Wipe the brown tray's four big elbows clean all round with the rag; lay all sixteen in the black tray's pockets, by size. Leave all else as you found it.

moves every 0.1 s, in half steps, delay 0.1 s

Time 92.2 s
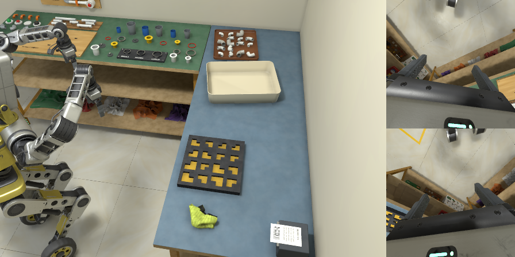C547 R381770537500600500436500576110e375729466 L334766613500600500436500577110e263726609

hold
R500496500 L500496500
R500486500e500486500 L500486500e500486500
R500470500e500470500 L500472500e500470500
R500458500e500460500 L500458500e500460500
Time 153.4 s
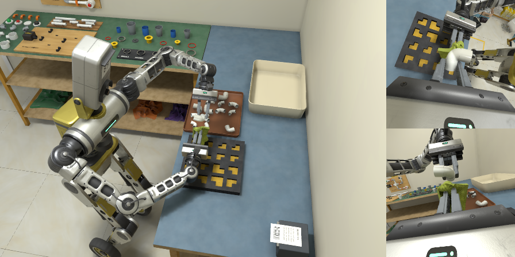C547 R503779512517479596598500482006e432788421 L506772523489577437401494511026e462745607

R505498526 L492520455501498503500
R496492510 L488518469503484514500
R487484483 L487508494507464528500
R480480478 L481504507513446541500
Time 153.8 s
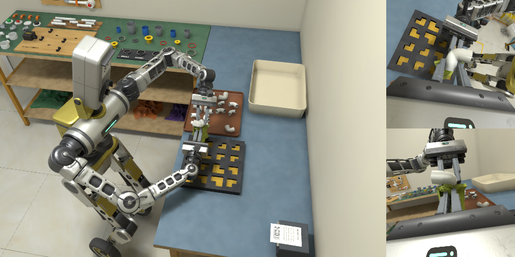C547 R502778513518480596598500482006e432787421 L504775517489577437401484498026e464745606

R478484486 L479502511522434549500
R479484489 L476498509527426552500
R480484487 L474496505530420551500
R486486489500500500500 L474492500532418548500
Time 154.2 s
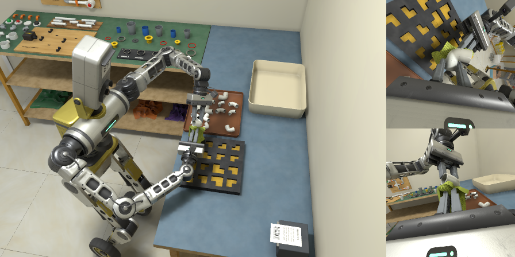C547 R498775510518480596598500482006e429787415 L499774519491584446428457445026e463744606

R490490489494500501500 L476490497531416545500
R492490490489498503500 L479490492528412543500
R493490493482500503500 L481490486525412539500e525480478
R495482497479500504500 L485490486525424532500
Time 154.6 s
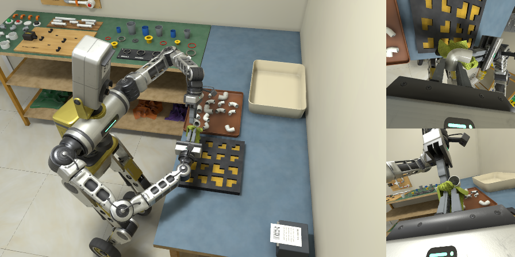C547 R496773508518488598598500482006e429782409 L494772518493591459491459409026e468742603

R499474497479500504500 L488492488523440524500
R503472499480500502500 L494496491519462512500
R506474501482500503500 L499498497513488501500
R510490499 L504502505505526491500
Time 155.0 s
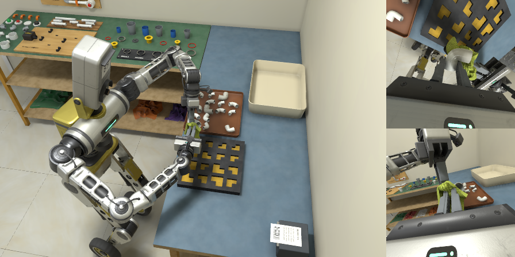C547 R496767507518502598598500482006e433768405 L492771516495596471521473406026e473738598

R514508497500500500500 L509506512497558482500
R512518496506500499500 L514508516493576477500
R507516497507500500500 L518506516490584475500
R504516498508500498500 L521506511488588474500
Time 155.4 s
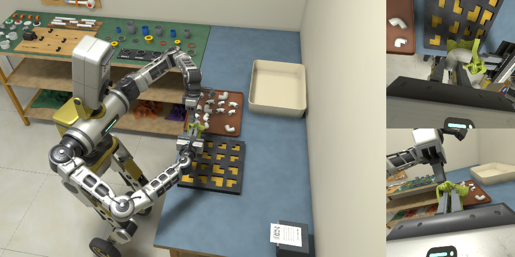C547 R498769506518501598598500482006e433771406 L495772519495595470469470410026e472740599

R503518499510500499500 L524506508485590472500
R505514503511500497500 L527504502486592470500e494502506
R506510509511500497500 L526502500485592467500
R508506510508500498500 L526500492485594463500
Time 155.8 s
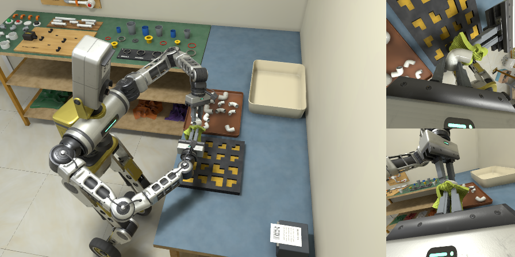C547 R499772507518493598598500482006e432778410 L501773520493593464415476454026e471741600

R510506511507500500500 L525500490487594464500
R516508508 L522500488490586466500
R524508503 L517498484492578467500
R529504499498500499500 L514494485496574469500
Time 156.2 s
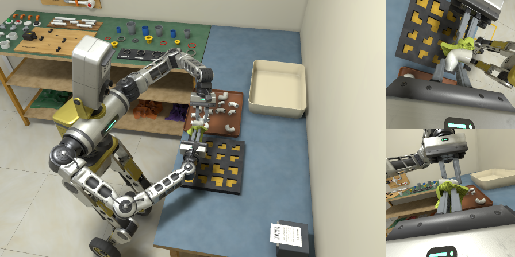C547 R502774508517489598598500483006e433780414 L506773518493592461401499516026e473742598

R532498498496500500500 L511494486499566471500
R524486496490502501500 L509496489505544480500e516488482
R512476496482502503500 L503496495514518490500
R498474499479500504500 L496498502516490501500
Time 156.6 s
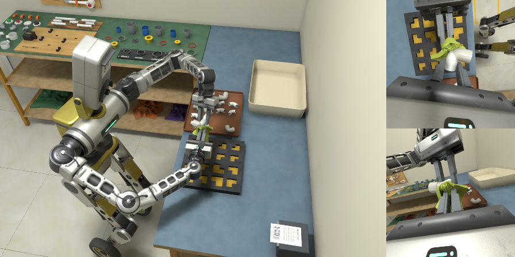C547 R507772507518497598598500482006e436774414 L507772516494594467413512548026e477740594

R487482502483500504500 L493502507516466508500
R478490505487500502500 L493502512513448513500
R474496505490500501500 L490502513512436515500
R479498504489498503500 L484502514511422516500
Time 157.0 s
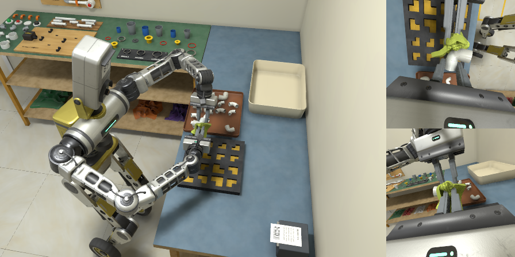C547 R504769507518508598598500482006e436767409 L506772518496597476402500518026e477739593

R486500501486498503500 L480500513513412517500
R495500497485500502500e505456489 L477498511515404518500
R500498496485500502500 L474496508516402517500e498482499
R495496497486500503500 L475496503513410513500
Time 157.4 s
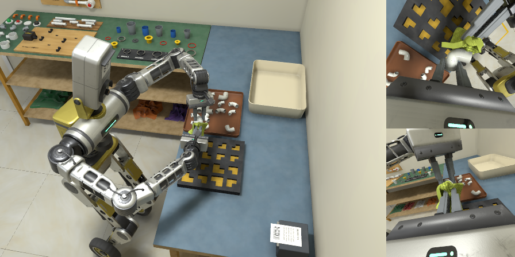C547 R503769506518518597598500482006e437758407 L501772521497599484412490453026e477737594

R486494501486500503500 L477496500513418510500
R479494508486498503500 L482496496512420507500
R479496511485500502500 L482496491513422506500
R484492511483500504500 L482496491515424502500
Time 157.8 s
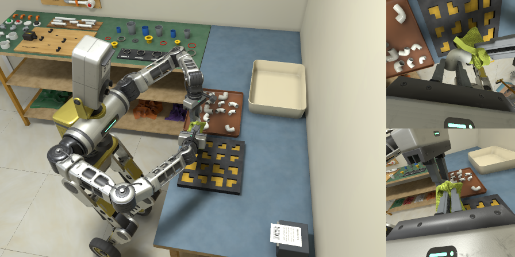C547 R499767507517529594598500482006e437750406 L497771520499600492453492412026e478735591

R489486510481500505500 L483496489516434501500
R496484510480500502500 L493496496515472498500
R503488507483500501500 L501496503513508498500
R503492502 L504498505507516500500
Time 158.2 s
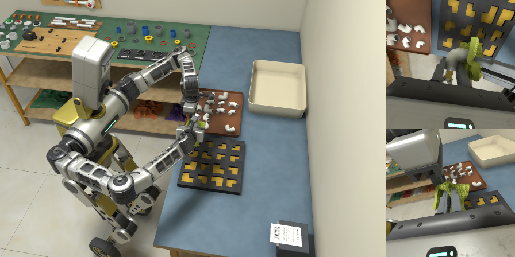C547 R498764509517541589598499482006e438738409 L495770519501600503476503403026e481732586

hold
hold
R500500500500500500500
hold
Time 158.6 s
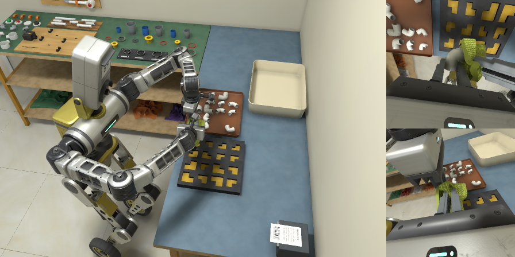C547 R498764509516542589598500482006e438737409 L495770519501600504472504404026e482732586

hold
R502500504 L500500500500502500500
R508496517499500502500 L502500501500512500500
R513494532 L505500503502526501500
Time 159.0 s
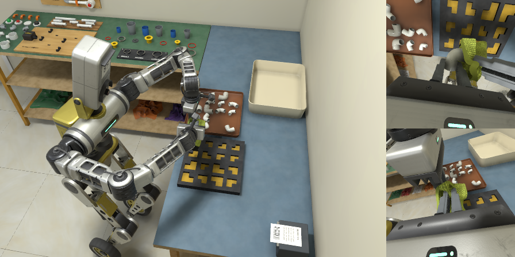C547 R499764510516543589598500482006e439737410 L495770520501600505469505405026e482732586

R520500540503500499500 L511500502496542502500
R527506536508500498500 L516500505492556502500e492506514
R534510514511500497500 L520502505492568502500e491506515
R534512490511500497500 L520500503492572502500e494506510
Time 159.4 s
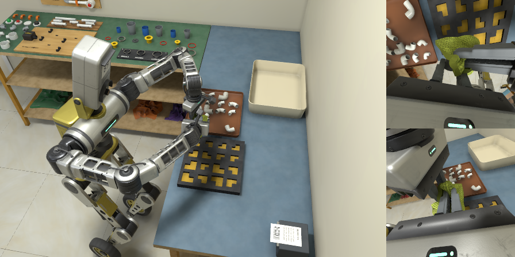C547 R505764516516539591598500482006e443741417 L498771521500600501435501424026e481733588

R520508475508500498500 L514500499493554500500
R499504471 L507498500496530500500
R480500471503500499500 L499500502497504501500
R471496470 L499502506497488501500
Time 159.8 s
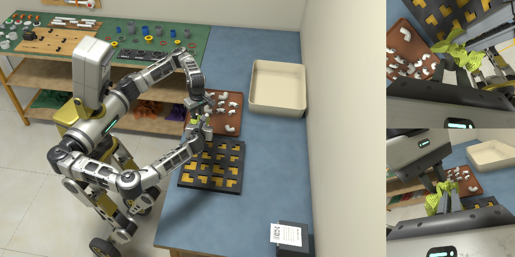C547 R506765510517534592598500482006e441745413 L500771521499600497418498443026e480734589

R478500467510500499500 L510516534500492500500
R487508468521500496500 L523532566501504498500
R496530491536498494500 L541550582501520498500
R500546519547498492500 L555562583503532499500
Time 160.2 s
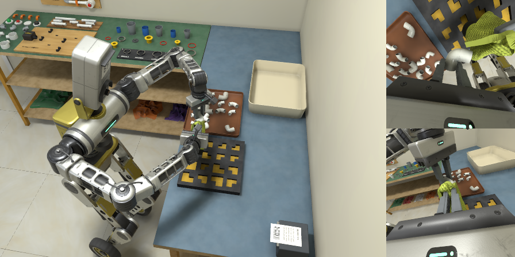C547 R502768505517520597599500483006e437757407 L505777532500600497417498445026e474739597

R504554531553500490500 L562568583503536499500
R503550530550502491500 L563568581503536499500
R501540522539502494500 L563566581504536498500
R501526514525500497500 L560566577502536497500
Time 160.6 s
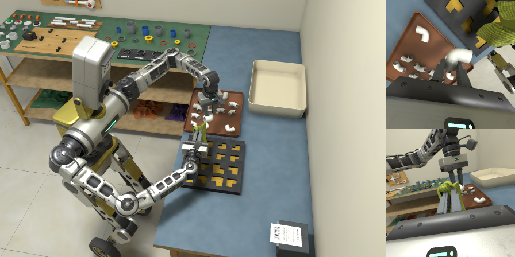C547 R503778511518484597598500482006e432786419 L518792550499600499405499469026e469744602

R501512506511500497500 L545570561501528498500
L529572541501520498500
R500500500500500500500 L516566519
R500500500 L506556506500504500500
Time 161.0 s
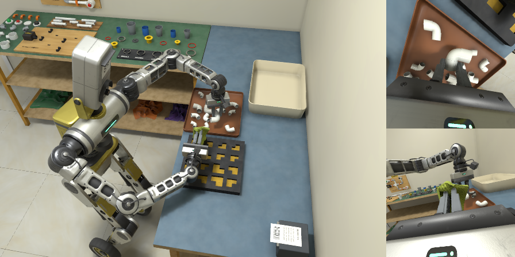C547 R503779512517479596598500482006e431789422 L526807560500600500401500484026e468747603

L501546498e507502497
L500536500e503500499
L501524498e503500499
L501514498501500498514
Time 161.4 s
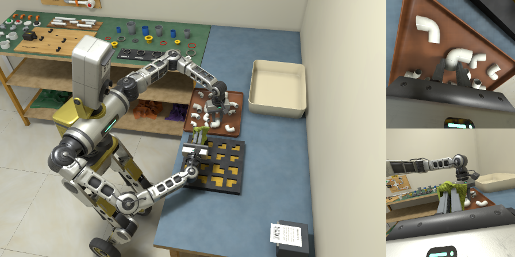C547 R503780512517479596598500482006e431788422 L526815560500600500401500484026e469748602

L500506500
L498502499500500500500
hold
L500498500
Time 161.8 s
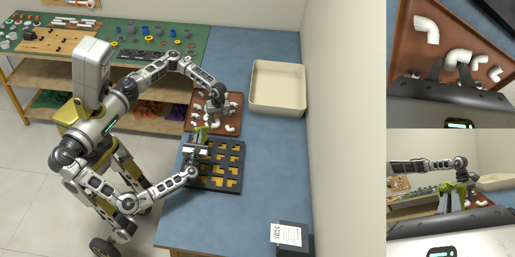C547 R503779512517479596598500482006e431788422 L526816560500600500401500484040e469748602

L500488500
L500474500
L501454503
L503440511500502500500
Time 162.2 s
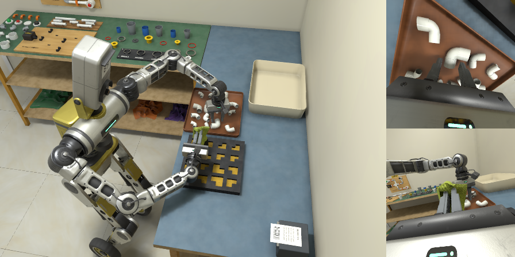C547 R503779512517479596598500482006e431788422 L526810560500600500401500484040e468747603

L510446541500508500500
L519462575500512500500
L525482600500516500500
L528496611500518500500
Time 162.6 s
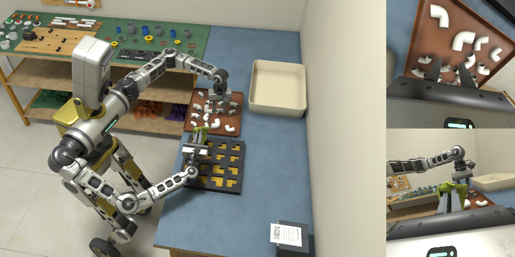C547 R503779512517479596598500482006e431788422 L529802574500600500400500493040e464746606

L528500614500520500500
L527500613502520501500
L527502613502520501500
L527504608500518500500
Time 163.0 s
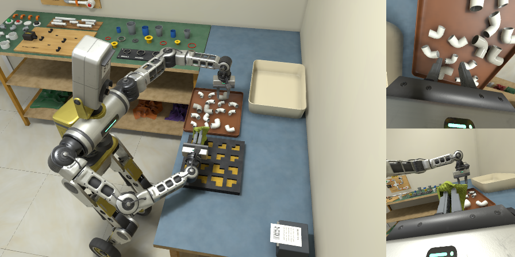C547 R503779512517479596598500482006e431788422 L535802598500600500400500507040e464747606

L524518587501516498500
L516532562503512499500
L509532531503506499500
L505522510
